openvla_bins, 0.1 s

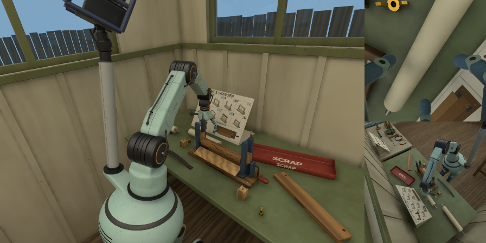R 153 59 1341, 8 89 44, 74 -35 57, 92, tips 0 -54 147, 47 27 147, -47 27 147. Base. Camera 740, -8 -89 -45

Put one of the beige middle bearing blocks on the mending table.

128 120 120 128 128 128 130 128 128 128 127 127 128 129 127 128 128 128 128
